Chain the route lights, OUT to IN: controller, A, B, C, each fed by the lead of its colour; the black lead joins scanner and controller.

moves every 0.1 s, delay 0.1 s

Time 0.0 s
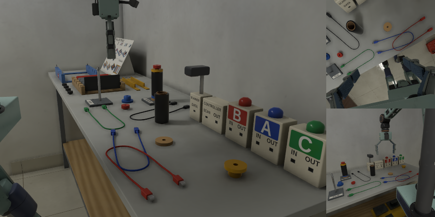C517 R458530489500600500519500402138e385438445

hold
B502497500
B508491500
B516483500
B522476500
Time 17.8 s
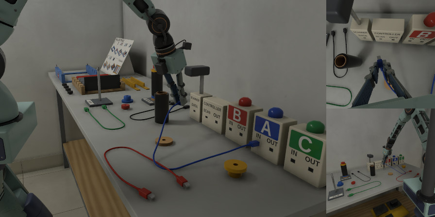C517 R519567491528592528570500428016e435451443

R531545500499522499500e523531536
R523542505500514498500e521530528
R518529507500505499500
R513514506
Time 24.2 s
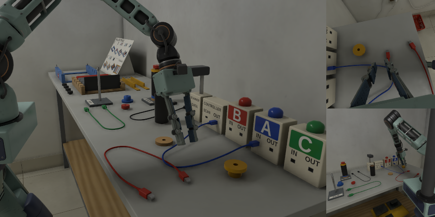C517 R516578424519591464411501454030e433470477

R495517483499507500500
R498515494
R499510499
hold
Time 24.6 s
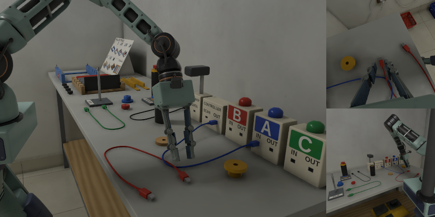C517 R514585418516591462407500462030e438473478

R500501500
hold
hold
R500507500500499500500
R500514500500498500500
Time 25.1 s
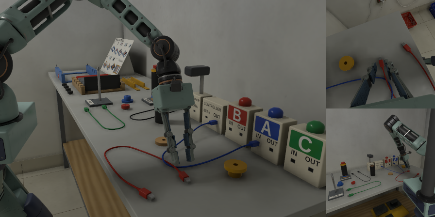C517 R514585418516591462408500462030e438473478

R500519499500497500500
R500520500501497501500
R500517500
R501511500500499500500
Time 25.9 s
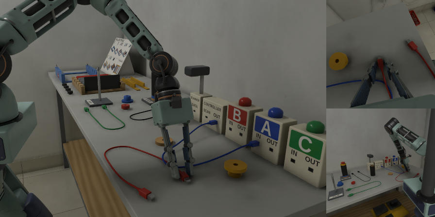C517 R514595418517591463409500458028e442476477

hold
R499502499
hold
hold
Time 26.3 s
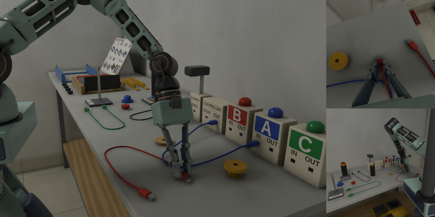C517 R514595418517591463409500458016e442476477

hold
R499488499500497500500
R499474499500492500500
R501463500500484500500
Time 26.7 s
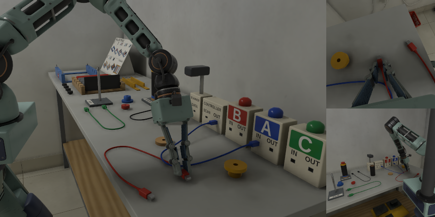C517 R514592418519591464411500455016e441475476

R503459501500477501500
R507463502500475501500
R511468502500474501500
R517474504500473501500
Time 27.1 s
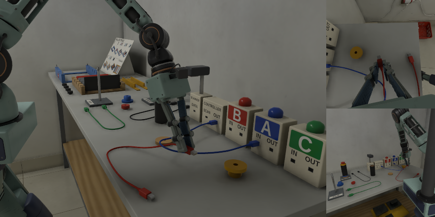C517 R517574418531592474435500424016e431455461

R521480505500474500500
R524485506500474500500
R526489506501474500500
R528493506501473500500
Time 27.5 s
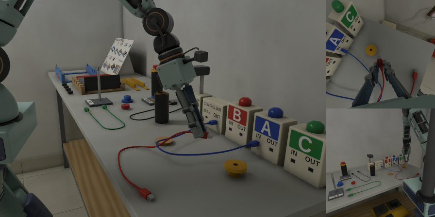C517 R525567421537592486466499406016e431450449

R529496507501473500500e517501471
R530498510501474500500
R531500513501473499500
R530501517500473499500
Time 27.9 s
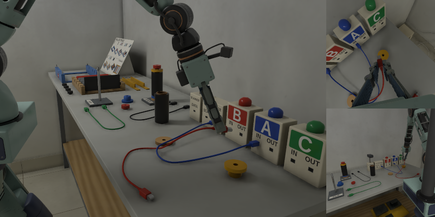C517 R540565425539592504511500401016e441452434

R527501524500474499500
R520501538500478500500
R509501549501484500500
R495501557500492500500
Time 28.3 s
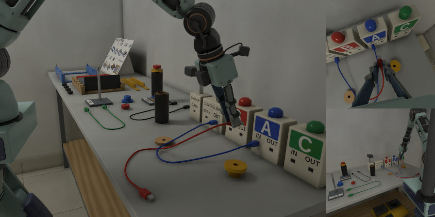C517 R549565441536592517542500409016e448457431

R484502557500498499500
R479507558
R480517553
R490534539
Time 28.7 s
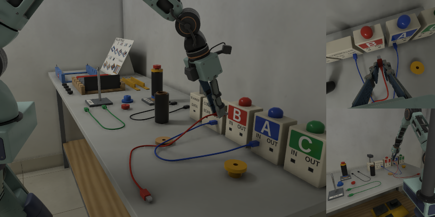C517 R542568463537591518544500410016e444456440

R501547524
R511542514
R516529509e520523510
R514513506e512516508
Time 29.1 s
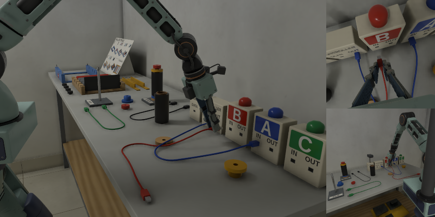C517 R544585473536592518544500410016e451464447

R510503505
R506499503
R504500502
hold
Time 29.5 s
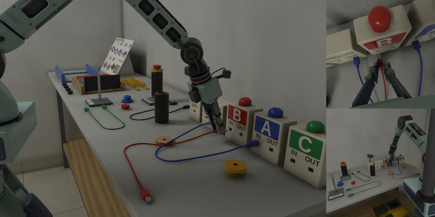C517 R548587475536591518544500410016e455469450

hold
hold
R504498501
R509497503
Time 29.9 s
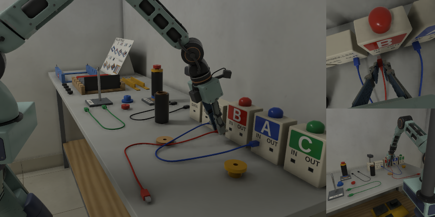C517 R548587475536591518544500410016e455469450

R508499503500499500500
R506500502
R505500502501500499500
R504500502
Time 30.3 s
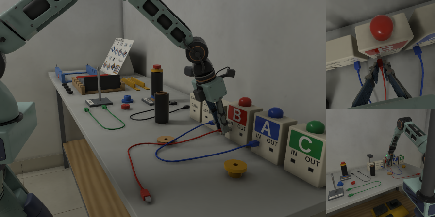C517 R551586476536591519544501410016e456471450

R504500502
R506500503
hold
hold
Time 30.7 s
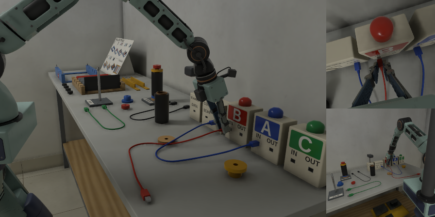C517 R552586477536591519544501410016e457471450

hold
hold
R506500503500500498500
R510501504501500497500
R512502506502500497500
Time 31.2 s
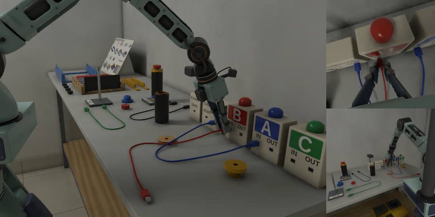C517 R552586477537591518544500410016e457472451

R513502506502500496500
R513502506
hold
R506500502500500499500
